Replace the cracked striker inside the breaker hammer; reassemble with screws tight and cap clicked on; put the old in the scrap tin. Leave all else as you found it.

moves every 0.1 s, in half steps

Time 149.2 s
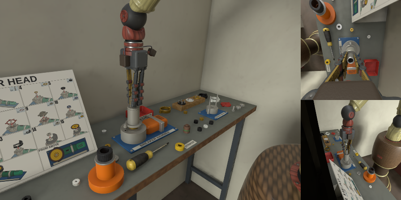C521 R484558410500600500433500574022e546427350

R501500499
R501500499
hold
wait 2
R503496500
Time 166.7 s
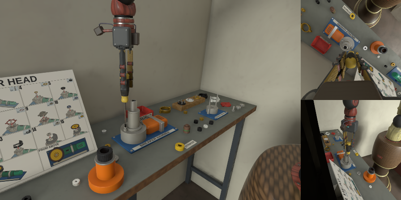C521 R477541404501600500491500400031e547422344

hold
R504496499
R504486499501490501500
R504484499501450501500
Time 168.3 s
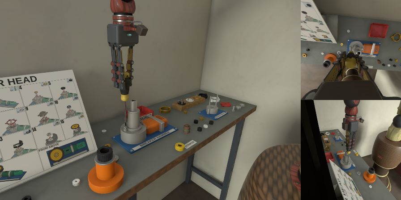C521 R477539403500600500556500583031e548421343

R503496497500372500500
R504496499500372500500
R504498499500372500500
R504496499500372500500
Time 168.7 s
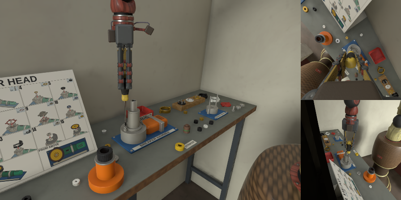C521 R477539403500600500471500596031e548421343

R504496499500370500500
R506496500501370501500
R506496500501372501500
R506496500500372500500
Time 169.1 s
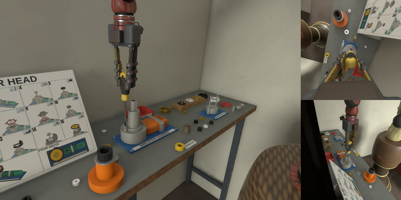C521 R478539403500600500407499537031e549421342

R506498500500380500500
R504506501500420500500
R503514500500474500500
R501512499500544500500
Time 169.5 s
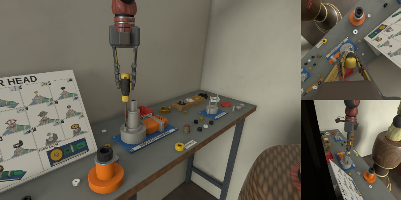C521 R478541403500600500400500496031e548421343

R500508497500596500500
R500508497500624500500
R499506499500630500500
R500502500500630500500
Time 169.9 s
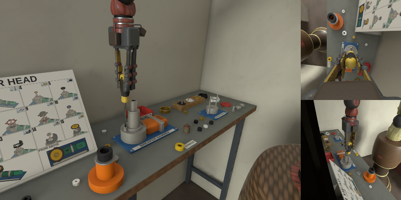C521 R477541403501600500429500570031e548422343

R501502499501630501500
R500502500501630501500
R501502501501630501500
R500502503501630501500
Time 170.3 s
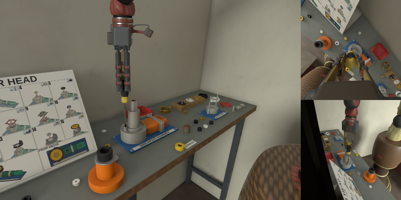C521 R477541403500600500509500600031e547422343

R501502504501630501500
R503502503501630501500
R503502503501632501500
R503502503501632501500
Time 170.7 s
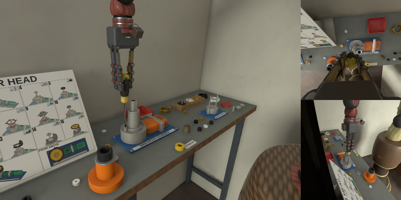C521 R477541403500600499583500555031e547422344

R503502503501630501500
R504502504503630500500
R506502503503630500500
R507502501501630501500
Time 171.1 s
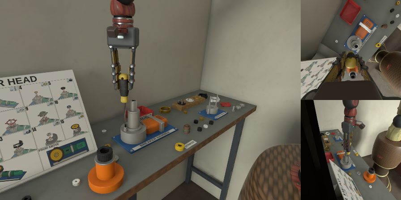C521 R477541404500600500596500470031e547422344

R507502501501630501500
R506502500501630499500
R506502500501632499500
R506502500501632499500
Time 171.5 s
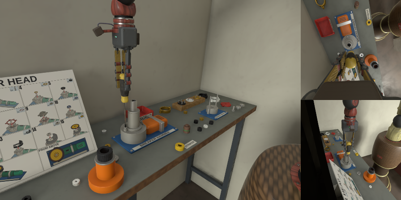C521 R477541404500600500537500407031e547422344

R507502499501622501500
R504502499501580501500
R504502499501536501500
hold
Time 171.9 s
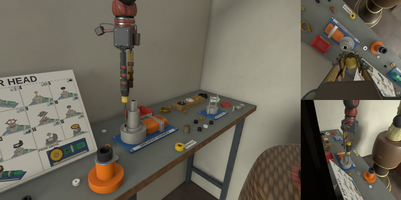C521 R478541404500600500491500400031e548422344

hold
R503492500
R503484500500492500500
R503482500500452500500
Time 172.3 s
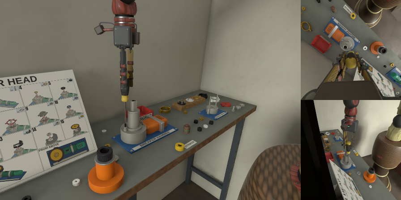C521 R477540404500600500495500400031e548421343

R503488500500406500500
R500496500501378501500
R500498500501372501500
R499498499500372500500
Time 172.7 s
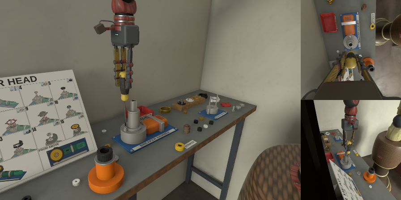C521 R477540404499600500570501429031e549421343

R500496497500372500500
R499496499500372500500
R501496499500372500500
R501496499500372500500
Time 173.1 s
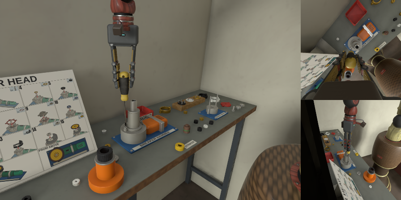C521 R477540404500600500600500509031e548421343

R501496496500372500500
R501496496501372501500
R503496497501370501500
R503496497500370500500
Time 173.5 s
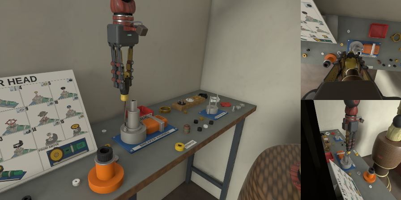C521 R477539403499600500555500583031e548421343

R503496497500372500500
R503498497500372500500
R506498497500372500500
R507496499500372500500
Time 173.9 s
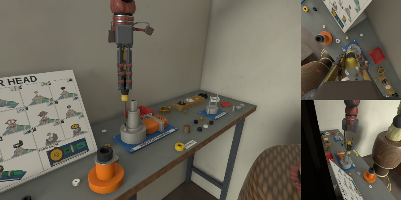C521 R477540403500600500471500596031e548421343

R506496500501372501500
R506496500501372501500
R506498500500372500500
R506496500500372500500
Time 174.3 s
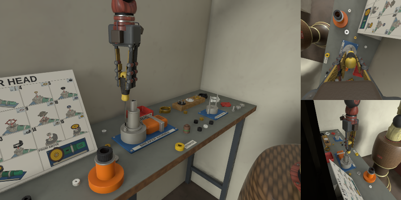C521 R478540403500600500407500538031e549421343

R504498501500380500500
R503506500501420501500
R503514500500474500500
R503512497500542500500
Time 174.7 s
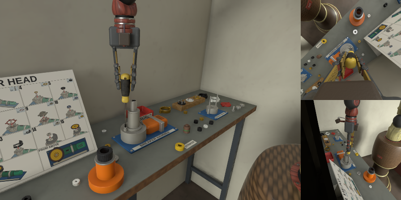C521 R478541403500600500400500496031e548421343

R500504497500594500500
R500502497500624500500
R499502499500630500500
R500502500500630500500
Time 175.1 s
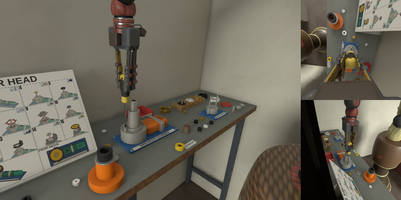C521 R477541403500600500429500570031e548422343

R500502500500630500500
R500502500501630501500
R501502501501630501500
R501502501501630501500
